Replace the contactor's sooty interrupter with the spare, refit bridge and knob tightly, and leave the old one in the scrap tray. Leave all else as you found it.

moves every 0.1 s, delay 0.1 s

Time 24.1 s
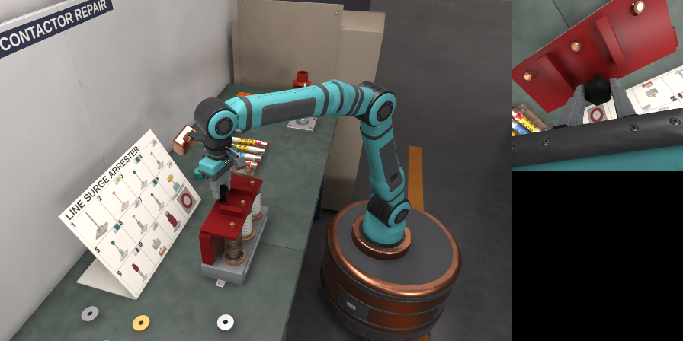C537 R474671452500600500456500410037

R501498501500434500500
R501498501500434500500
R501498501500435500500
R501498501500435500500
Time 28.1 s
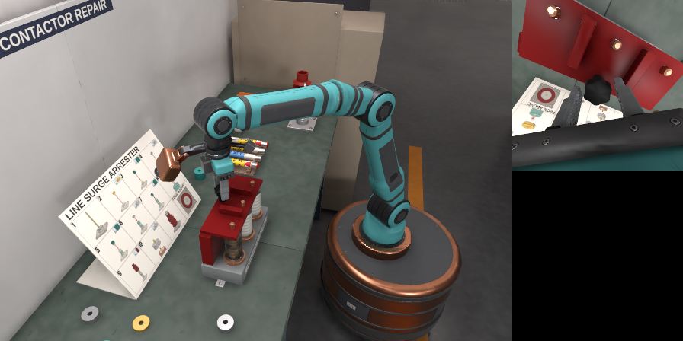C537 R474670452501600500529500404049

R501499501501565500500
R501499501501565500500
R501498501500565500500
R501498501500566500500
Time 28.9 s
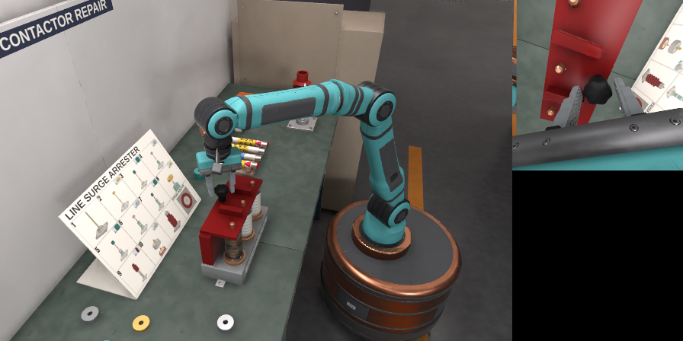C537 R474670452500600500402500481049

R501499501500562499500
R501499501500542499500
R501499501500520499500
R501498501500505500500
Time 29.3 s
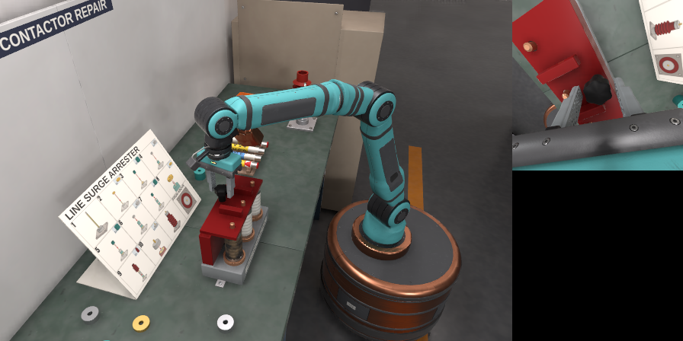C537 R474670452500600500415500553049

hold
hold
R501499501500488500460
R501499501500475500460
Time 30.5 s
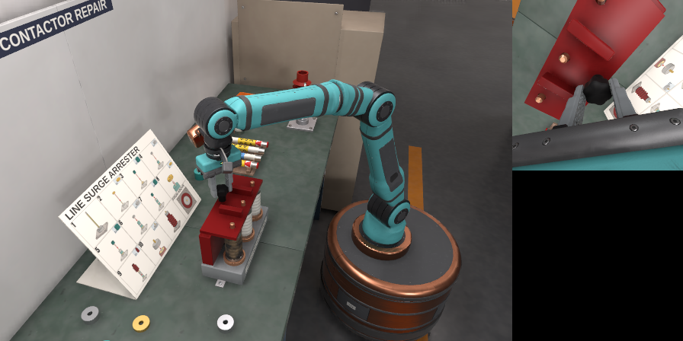C537 R474670452500600500423500436036

R501498501500435500500
R501498501500434500500
R501498502500434500500
R501498502500435500500
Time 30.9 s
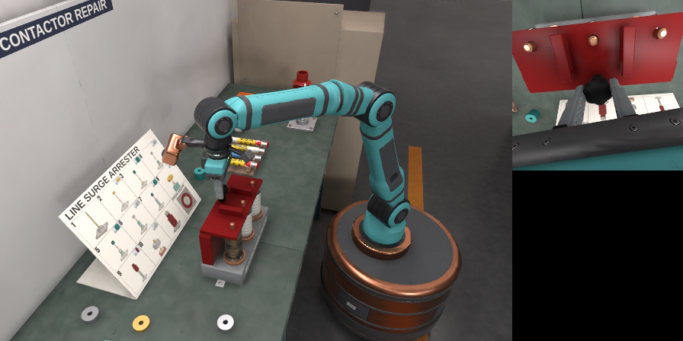C537 R474670452500600500496500400036

R501498502500435500500
R501498501500435500500
R501498501500434500500
R501498501500435500500
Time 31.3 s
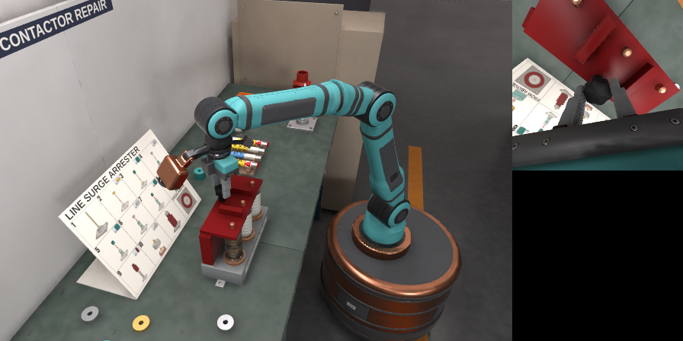C537 R474670452500600500571500430036

R501498501500435500500
R501498501500435500500
R501498501500434500500
R501498501500434500500
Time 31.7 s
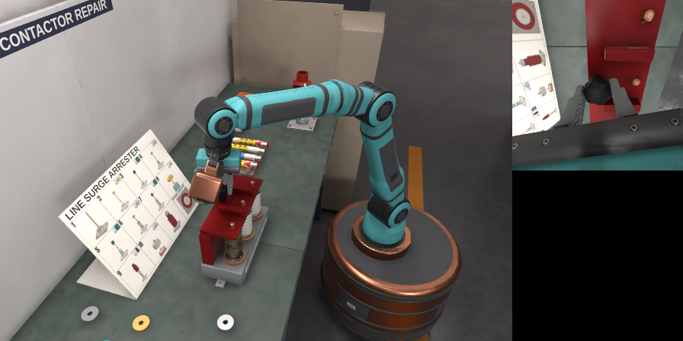C537 R474670452500600500600500506036

R501498501500435500500
R501498501500435500500
R501498501500435500500
R502498501500434500500
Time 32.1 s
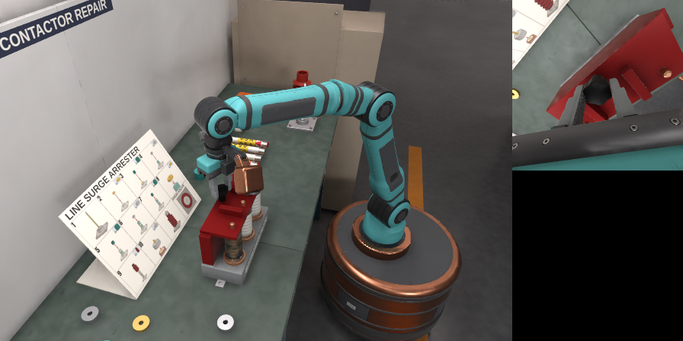C537 R474670452500600500563500578036

R502498501500434500500
R502498501500438500500
R502498502500458500500
R502498502500480500500
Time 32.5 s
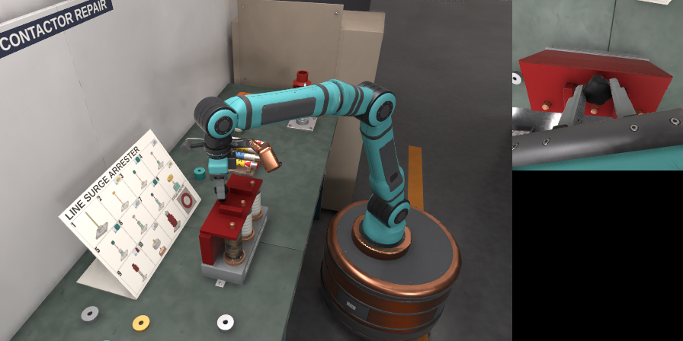C537 R474670452500600500485500599036

hold
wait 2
R501498501500500500500
hold
hold
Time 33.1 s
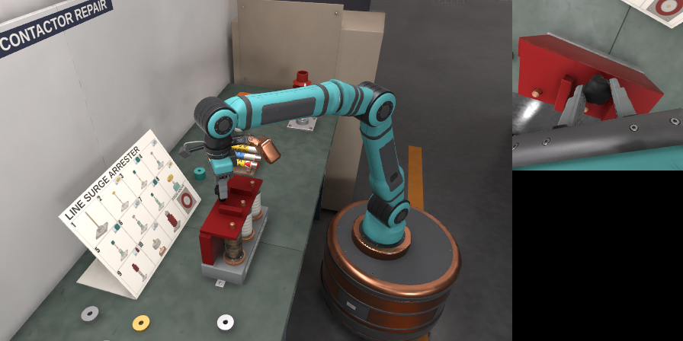C537 R474670452500600500467500594036

hold
R501498502500512500512
R502498502500526500500
R502498502500543500500
R501499501500555500500
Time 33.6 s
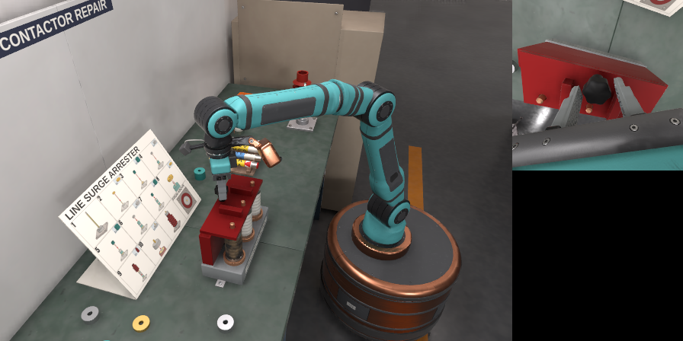C537 R474670452500600500487500599048

R501499501500563500500
R501499501500565500500
R501498501500566500500
R501498501499566500500
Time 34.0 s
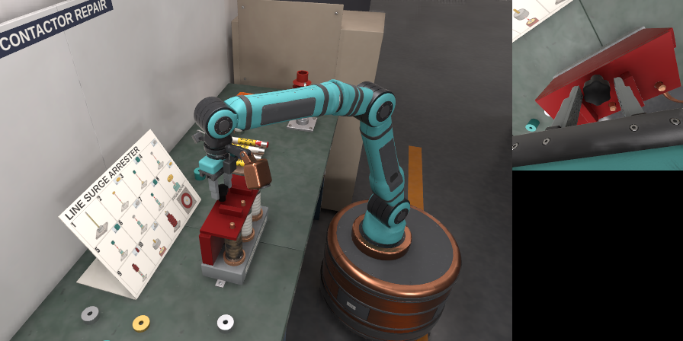C537 R474670452500600501569499572048

R501498501499565501500
R501498501500565501500
R501498501500565500500
R501499501500565500500
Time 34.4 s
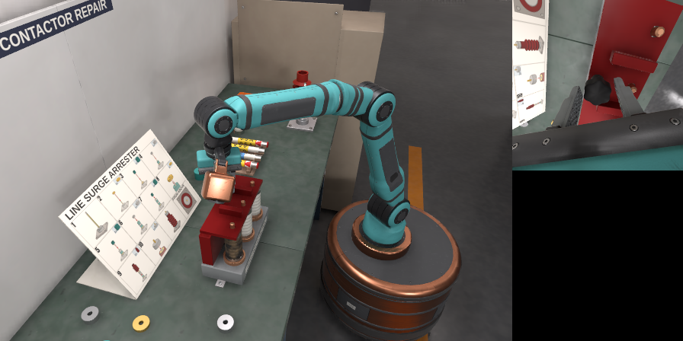C537 R474670452500600500600500508048

R501499501500565500500
R502498501500565501500
R501498501500566501500
R501498501500566501500
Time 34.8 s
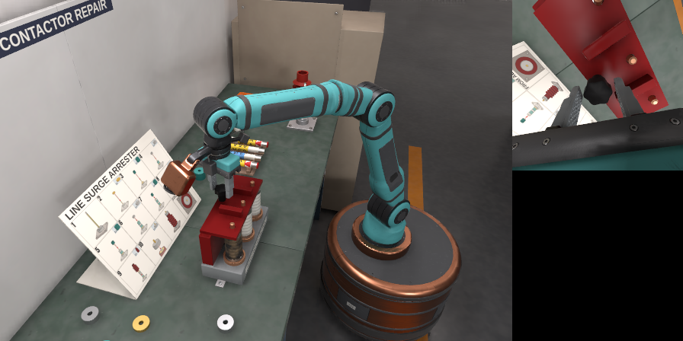C537 R474670452501600500573500431048

R501499501500565500500
R501499501500565500500
R501499501500565500500
R501498501501565500500
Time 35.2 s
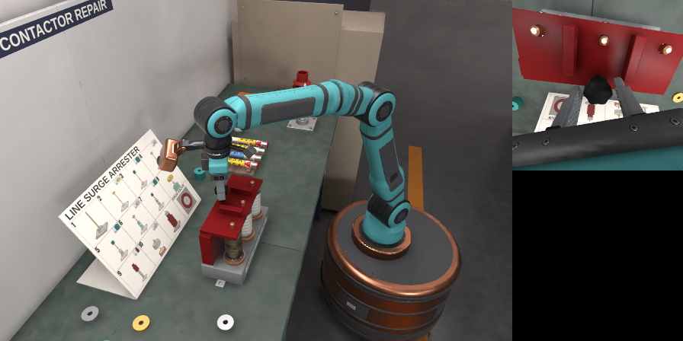C537 R474670452500600499498499400048

R501498501501565500500
R501498501501565500500
R502498501500566500500
R502498501500566500500
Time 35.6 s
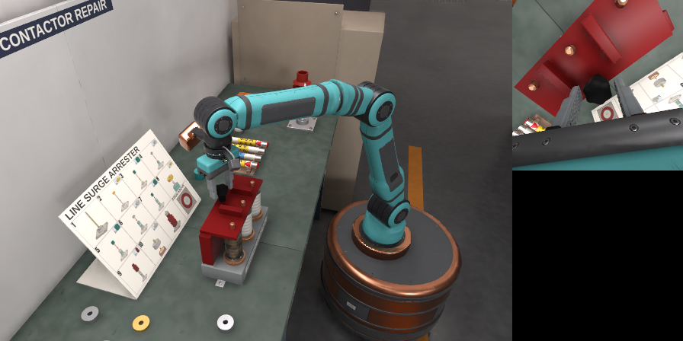C537 R474670452500600500424500435048

R501499501500565500500
R501499501500565500500
R501499501500565499500
R501498501500562499500
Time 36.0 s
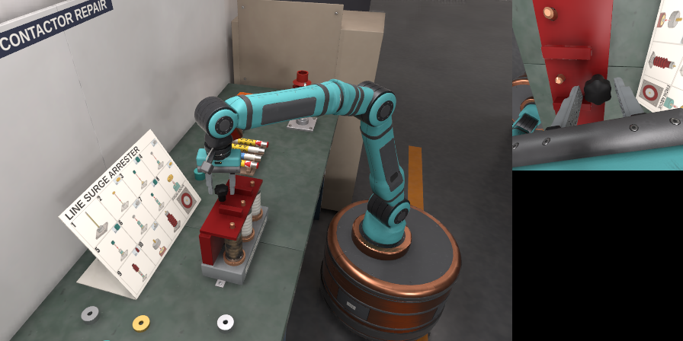C537 R474670452500600500401500513048

R501498501500542499500
R501498501500520500500
hold
hold
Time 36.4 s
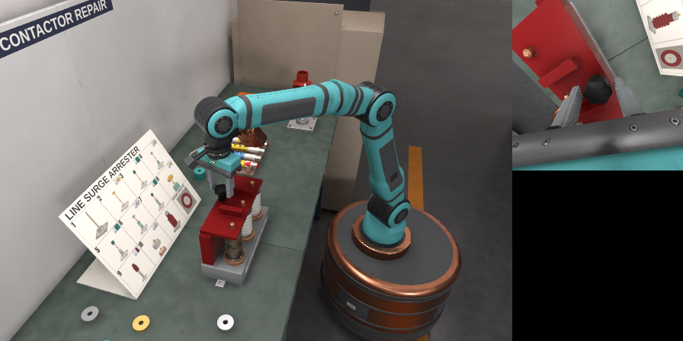C537 R474670452500600500418500557048

R501499501
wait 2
R501498501500488500460
R501498501500475500460
R501498501500458500460
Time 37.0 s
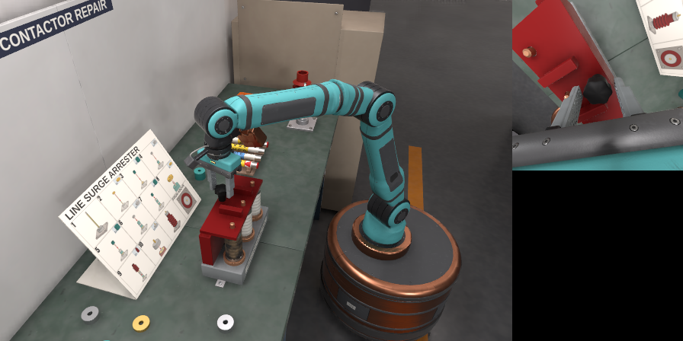C537 R474670452500600500416500554041

R501499501500447500500
R501498501500440500500
R501498501500438500500
R501498501500437500500
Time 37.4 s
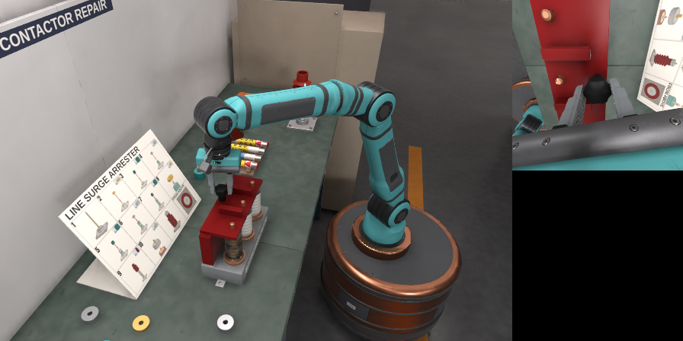C537 R474670452500600500401500486037

R501498501500437500500
R501498501500437500500
R501498501500438500500
R501498501499438500500
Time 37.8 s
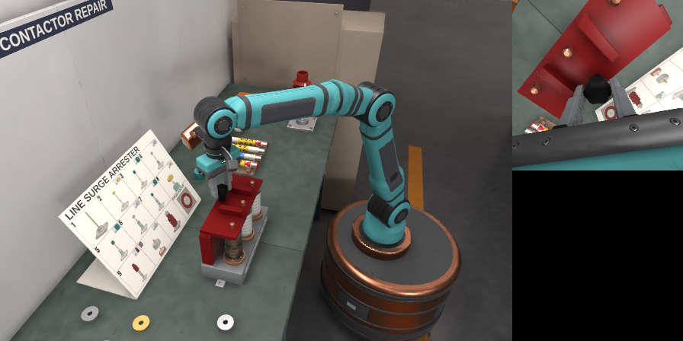C537 R474670452500600500434500425037

R501498501499437500500
R501498501500437500500
R502498501500437500500
R502498502499438500500
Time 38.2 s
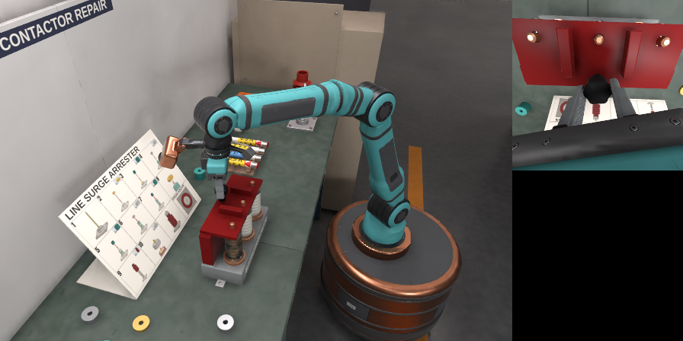C537 R474670452500600500508500400037

R501498502499438500500
R501498502500437500500
R501498502500437500500
R501498502500437500500
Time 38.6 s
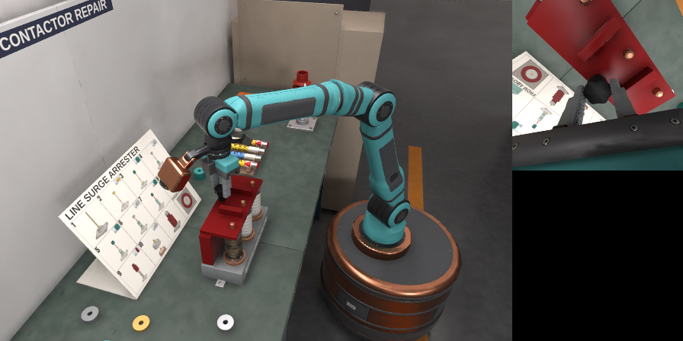C537 R474670452500600500583500444037

R501498502500438500500
R501498502500438500500
R501498502500437500500
R501498502500437500500
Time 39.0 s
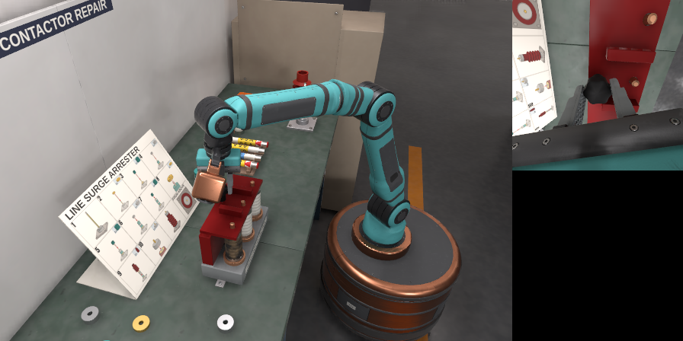C537 R474670452500600500598500521037

R501498502500437500500
R501497502500438500500
R501497502500438500500
R501496502500438500500
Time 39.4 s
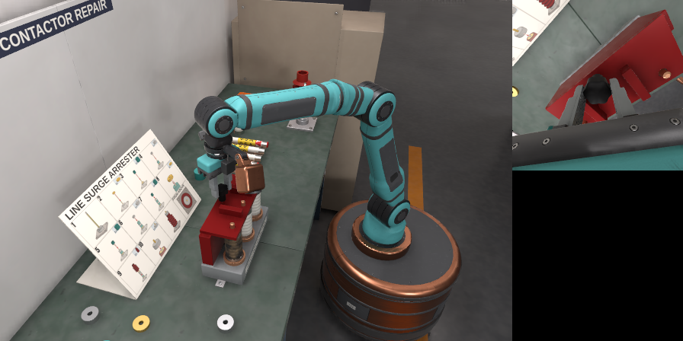C537 R474670452500600500561500579037

R501497501501441500500
R501497501501459500500
R501498501
hold
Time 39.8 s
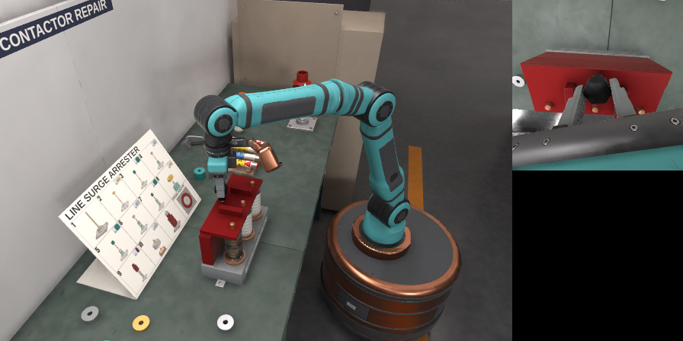C537 R474669452500600500494500600037

hold
hold
R501492501
R501485500
R502477495499503501500
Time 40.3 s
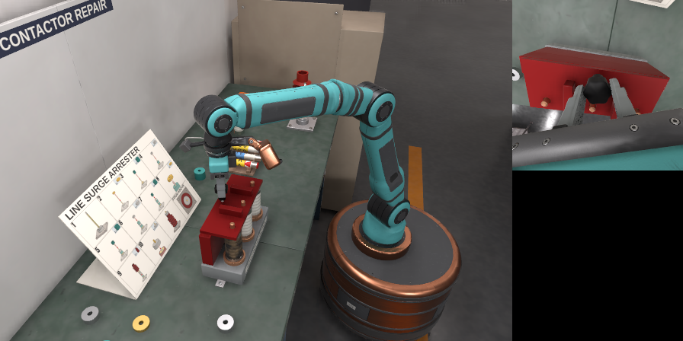C537 R474668452500600500490500600037

R504474487498506503500
R507476474495509506500
R510482463492511509500
R512491458490513511500
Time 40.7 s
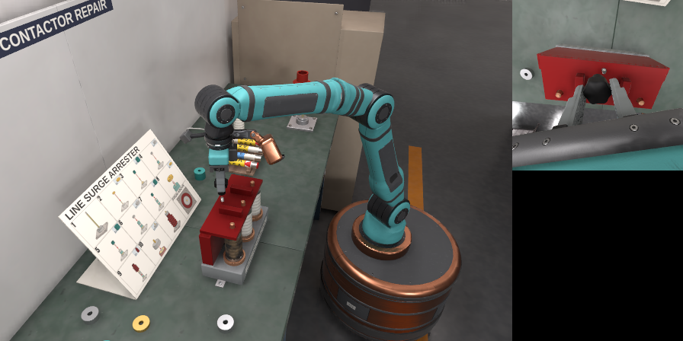C537 R475661447497600498496502600037

R512497456488513512500
R511503457486514511500
R511507457485514509500
R512513456486515507500
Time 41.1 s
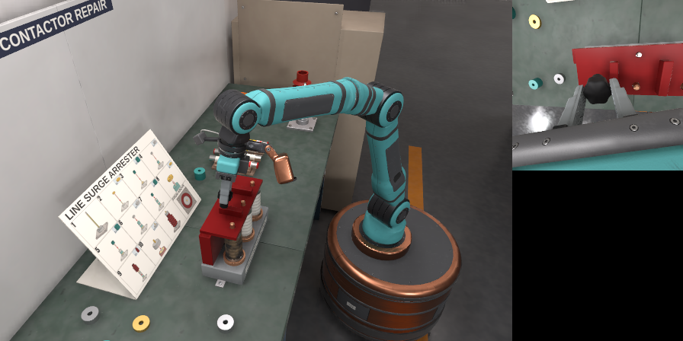C537 R479659431482597487512516598037

R513518455487516504500
R515524455488517500500
R515529456490518496500
R515534458491519494500
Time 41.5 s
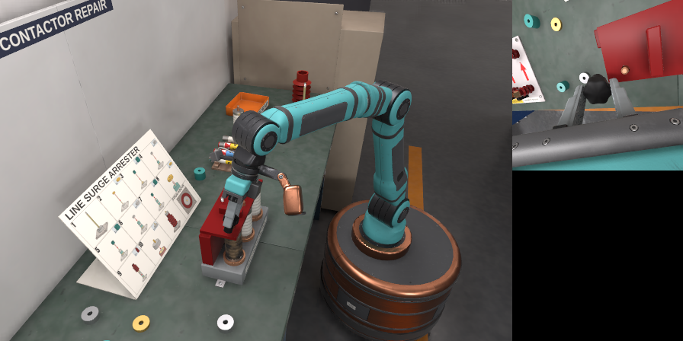C537 R483666414473593476530532590037

R515536459492519493500
R515536463495518491500
R515536466499517489500
R513535470504516487500
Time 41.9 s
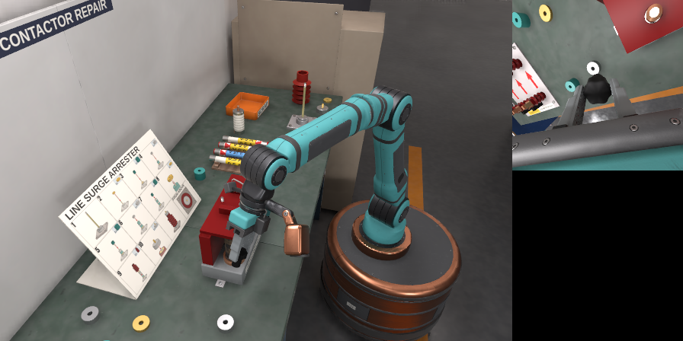C537 R489679399475593474554536576037

R513533473507515486500
R512532476509514486500
R513533477510513487500
R512537478511513488500
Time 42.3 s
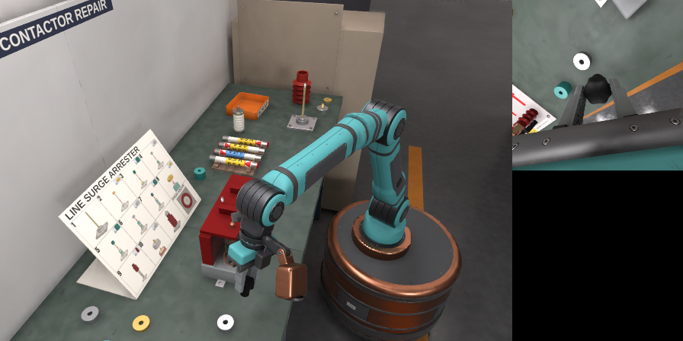C537 R493693387488598487574518564037

R511540480510513489500
R508538486507511492500
R505532493504508496500
R503522499
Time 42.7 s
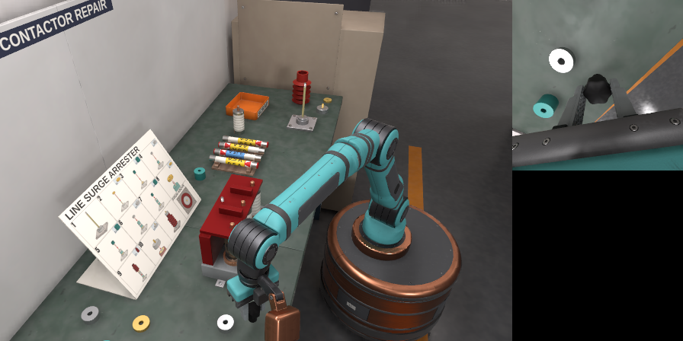C537 R497707380499600498584502554037

R501515500
R501508501
hold
hold
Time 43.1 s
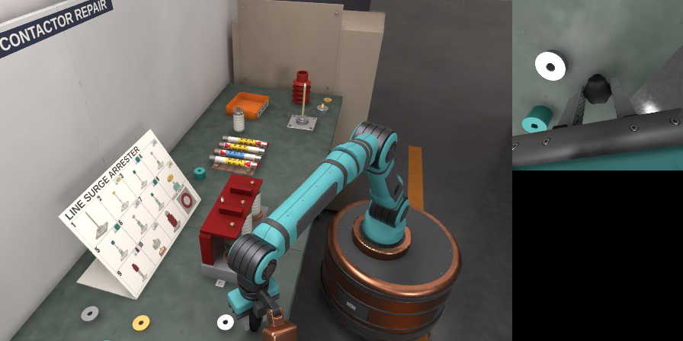C537 R497714380500600500586500551037

hold
R501499501500500499514
hold
R500499501500500500500
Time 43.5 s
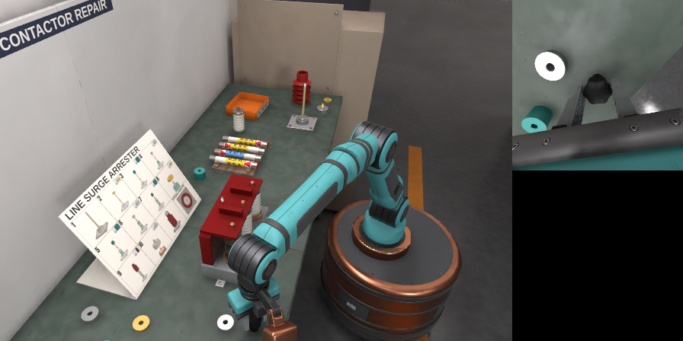C537 R497714380500600500586500551049

hold
R501497501
R501491501
R501482501500501500500
